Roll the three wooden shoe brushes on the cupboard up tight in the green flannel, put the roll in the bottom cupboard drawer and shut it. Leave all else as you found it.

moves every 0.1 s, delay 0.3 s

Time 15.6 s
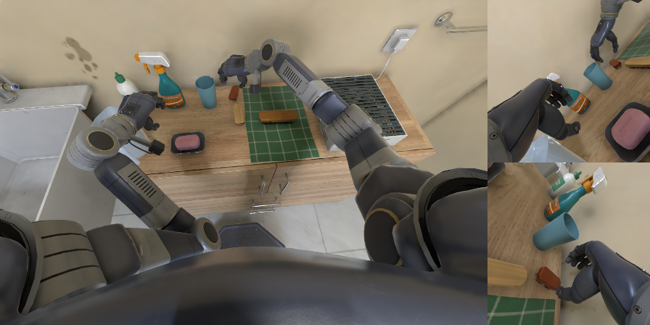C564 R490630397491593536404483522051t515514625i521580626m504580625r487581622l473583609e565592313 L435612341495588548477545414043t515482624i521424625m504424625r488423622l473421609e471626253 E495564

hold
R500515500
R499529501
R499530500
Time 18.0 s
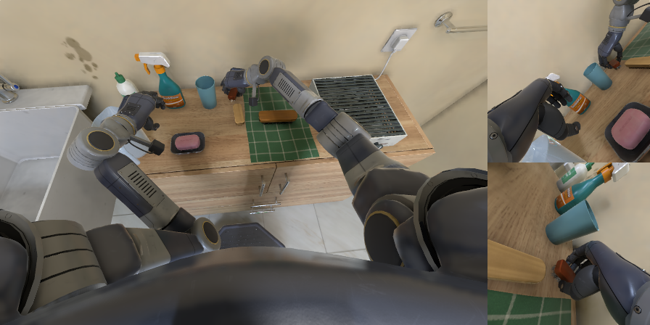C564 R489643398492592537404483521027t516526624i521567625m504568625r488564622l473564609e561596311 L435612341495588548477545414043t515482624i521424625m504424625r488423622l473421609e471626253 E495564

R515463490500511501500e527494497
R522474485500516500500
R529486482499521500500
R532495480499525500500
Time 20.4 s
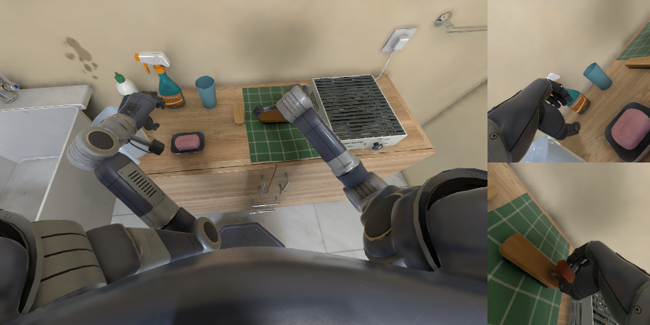C564 R545632367534592517498483598027t515525624i521567625m504568625r488563622l473563609e581617281 L435611341495588548477545414043t515482624i521424625m504424625r488423622l473421609e471625253 E495564

Rt500497500i500503500m500504500r500504500l500504500
R500500499t500496500i500504500m500504500r500505500l500505500
Rt500494500i500507500m500507500r500514500l500512500
Rm500505500l500512500
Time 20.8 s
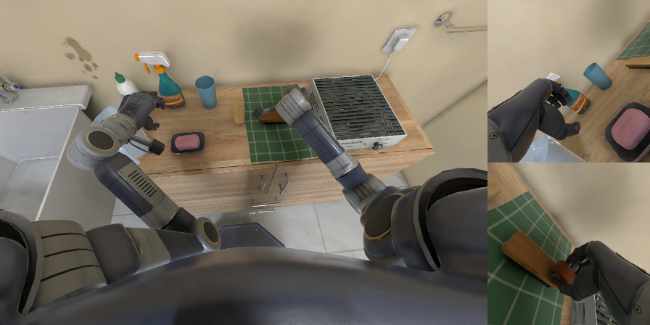C564 R544634367534592517498482598031t515523624i521569626m504570626r488564622l473564609e580618280 L435611341495588548477545414043t515482624i521424625m504424625r488423622l473421609e471625254 E495564

Rt500497500m500503500r500508500
Rr500501500
hold
hold
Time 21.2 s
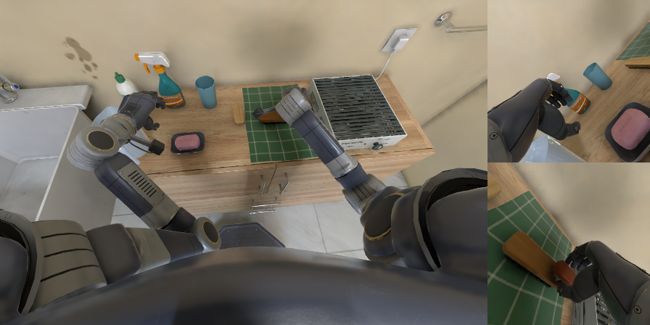C564 R544634367534592517498483598044t515518624i521576626m504577626r488578622l473577610e580618280 L435612341495588548477545414043t515482624i521424625m504424625r488423622l473421609e471625253 E495564

Rr500499500
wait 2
R496481499499496501500e505491512
R490465500498491501500t500496500i500504500m500504500r500504500l500504500e509484521
R483472500496483501500t500495500i500506500m500506500r500506500l500506500
R477487500494476501500t500495500
R476494501494475501500
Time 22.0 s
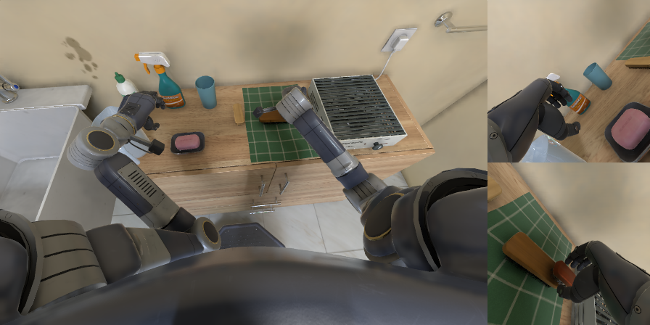C564 R544631367533593517495483598045t515517624i521576626m504577626r488577622l473579609e581616282 L435611341495588548477545414043t515482624i521424625m504424625r488423622l473421609e471625253 E495564

R477497501494475502500
R476499501493474502500
R475500502493474502500
R475499502494474502500
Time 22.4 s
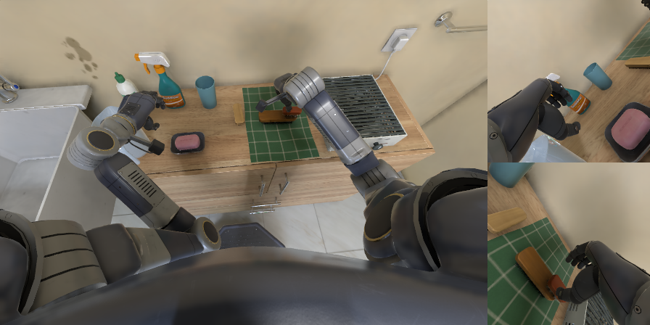C564 R534623367526595519465491593055t515512624i521582626m504582626r488582622l473585609e584611288 L435611341495588548477545414043t515482624i521424625m504424625r488423622l473421609e471625253 E495564

R475499501494473502500
R474499501493473502500e497482520
R474499502493473502500
R475499502493473502500
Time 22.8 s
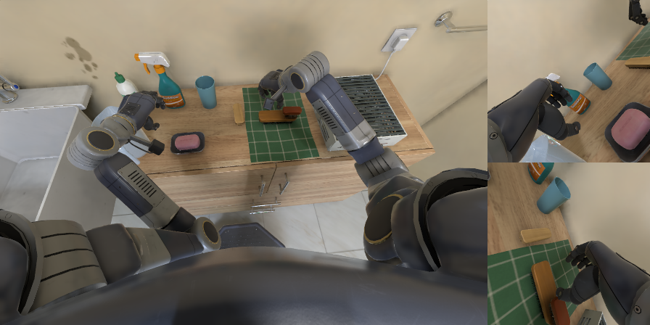C564 R523623368516597518431498573056t515512624i521582626m504583626r488583622l473585609e585605294 L435611341495588548477545414043t515482624i521424625m504424625r488423622l473421609e471625253 E495564

R475500501493474502500
R474500502494474502500
R475500502494475502500
R478501501494478502500
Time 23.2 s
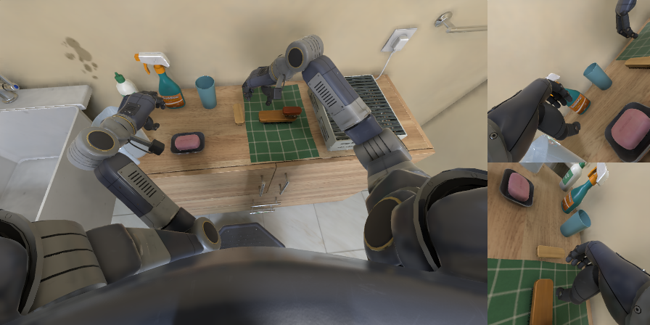C564 R512623369508599512408503538056t515512624i521582626m504583626r488583622l473585609e582598303 L435612341495588548477545414043t515482624i521424625m504424625r488423622l473421609e471625253 E495564

R481504501495481502500
R483515501497485501500
R486523500498490501500
R492517499499495500500
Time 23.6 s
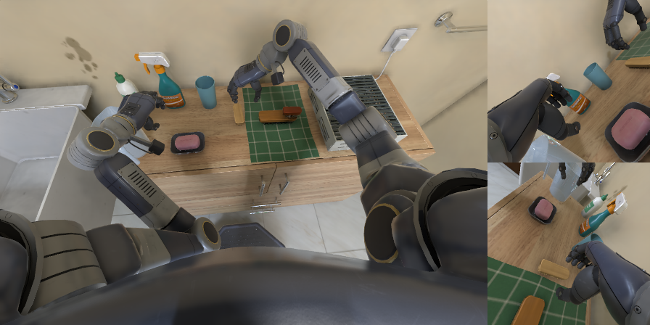C564 R501624370502600504400502501056t515512624i521582626m504583626r488583622l473585609e571591312 L435612341495588548477545414043t515482624i521424625m504424625r488423622l473421609e471625253 E495564

hold
hold
hold
R500515500
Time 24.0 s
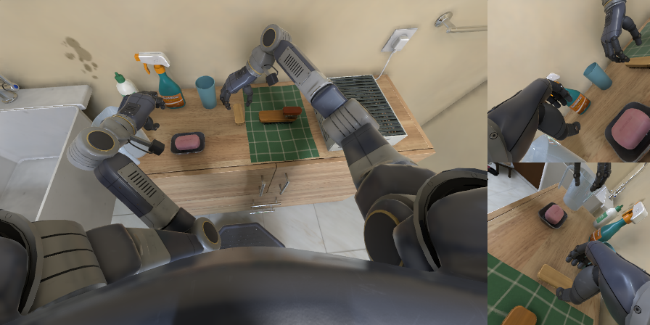C564 R495631370500600500401500484056t515512624i521582626m504583626r488583622l473585609e562589315 L435612341495588548477545414043t515482624i521424625m504424625r488423622l473421609e471625253 E495564

R500530501
R499530500e495507497
R500523499e497504498
R500512499
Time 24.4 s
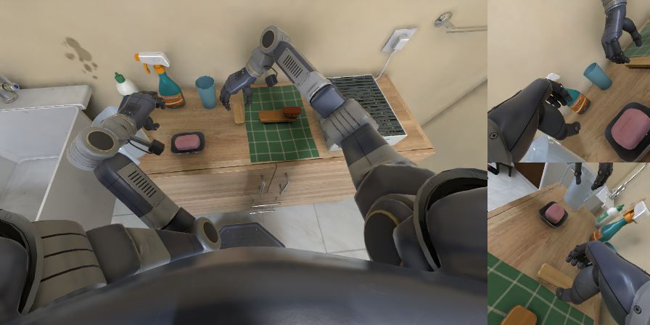C564 R495632370500600500401500485056t515512624i521582626m504583626r488583622l473585609e562590315 L435611341495588548477545414043t515482624i521424625m504424625r488423622l473421609e471626253 E495564

hold
hold
Rt500506500i500496500m500495500r500496500l500497500
Rt500513500i500488500m500488500r500488500l500489500
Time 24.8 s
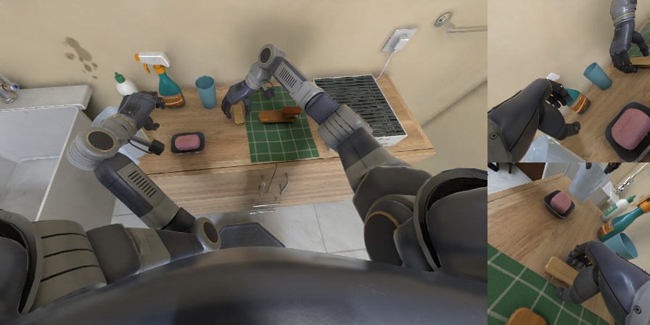C564 R495644371501600500401500485056t515512624i521582626m504583626r488583622l473585609e560592314 L435612341495588548477545414043t515482624i521424625m504424625r488423622l473421609e471626253 E495564

Rt500513500i500488500m500488500r500488500l500489500
Rt500511500i500487500m500487500r500488500l500490500
Rt500501499i500498499m500498499l500492500
Rt501509498i500495499m500498499
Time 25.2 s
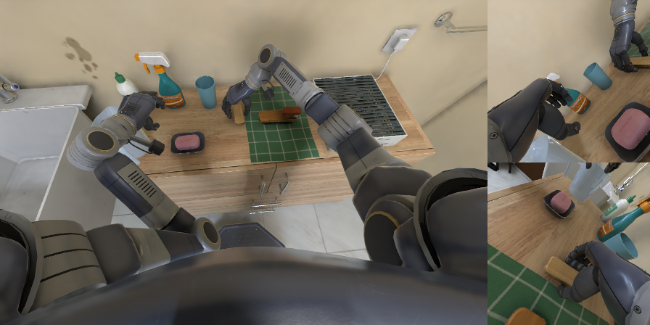C564 R494644371500600500401500485047t515516624i521578626m504578626r488579622l473581610e560593314 L435612341495588548477545414043t515482624i521424625m504424625r488423622l473421609e471626253 E495564

Rt501518495i499493498m500498498
Rt501522494i499491497m500496498r500498499
Rt501522494i499488497m500494498r500497499l500499500
Rt500520495l500498500
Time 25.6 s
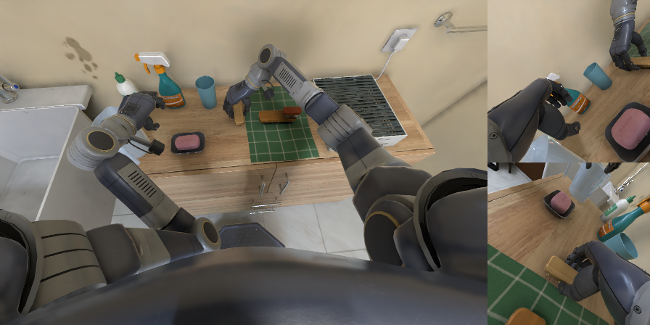C564 R494644371500600500401500485033t516522624i521570625m504570625r487568622l473569610e560593314 L435612341495588548477545414043t515482624i521424625m504424625r488423622l473421609e471626253 E495564

hold
hold
hold
R503478498500505500500
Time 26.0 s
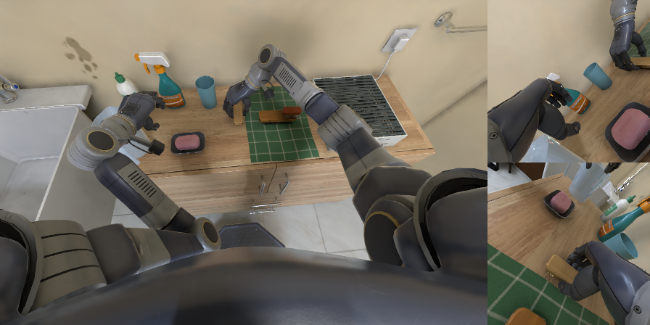C564 R494644371500600500401500485031t516524624i520570625m503570625r487569622l473567610e560593314 L435612341495588548477545414043t515482624i521424625m504424625r488423622l473421609e471626253 E495564

R507459498500511500500
R512464497500519500500
R514479496500525500500
R513489497500525501500e524510487
R512493497500523501500
